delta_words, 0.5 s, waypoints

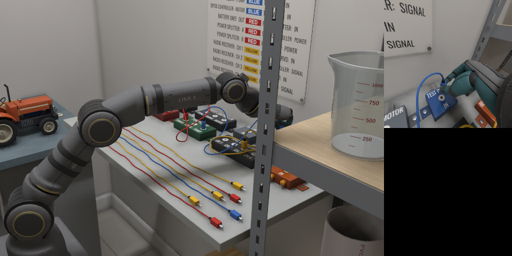R 238 429 1027, 24 79 56, 95 -7 -32, 1, tips 12 30 104, 13 49 105, 6 38 53. Base. Camera 511, 0 39 92, 100 0 0

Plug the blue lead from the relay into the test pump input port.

R down 23 near 1 tipaway 8 cw 4 tipleft 1 close 1t502516494i502485494m500499501 B500500500
